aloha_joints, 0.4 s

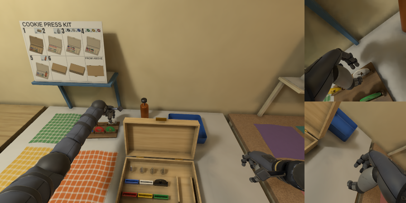R joints 43 97 -74 134 36 -41 64, 383 -371 152, -1 0 -100, 100 0 -1, 27, tips 15 18 124, 15 76 125, 6 44 75, -10 40 66, -22 39 59. L joints 49 18 -29 50 21 -56 15, 733 285 65, 0 5 -100, -100 -7 0, 28, tips 15 -25 125, 24 -68 125, 6 -69 125, -10 -40 66, -22 -39 60. Torso joints 765. Base. Head 1 38. Camera 137 2 689, 79 2 -62, 3 -100 0
[0.855, 0.317, -0.507, 0.867, 0.371, -0.977, 0.262, 0.30, 0.015, -0.025, 0.125, 0.024, -0.068, 0.125, 0.006, -0.069, 0.125, -0.010, -0.040, 0.066, -0.022, -0.039, 0.060, 0.756, 1.701, -1.290, 2.334, 0.620, -0.721, 1.120, 0.28, 0.015, 0.018, 0.124, 0.015, 0.076, 0.125, 0.006, 0.044, 0.075, -0.010, 0.040, 0.066, -0.022, 0.039, 0.059, 0.765, 0.000, 0.000, 0.000, 0.026, 0.667]

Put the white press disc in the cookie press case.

[0.853, 0.316, -0.507, 0.863, 0.370, -0.971, 0.262, 0.28, 0.015, -0.028, 0.125, 0.023, -0.067, 0.125, 0.006, -0.067, 0.125, -0.010, -0.040, 0.065, -0.021, -0.039, 0.059, 0.756, 1.701, -1.291, 2.334, 0.620, -0.721, 1.120, 0.28, 0.015, 0.018, 0.124, 0.015, 0.075, 0.125, 0.006, 0.044, 0.075, -0.010, 0.040, 0.066, -0.021, 0.039, 0.059, 0.765, 0.000, 0.000, 0.000, 0.026, 0.667]
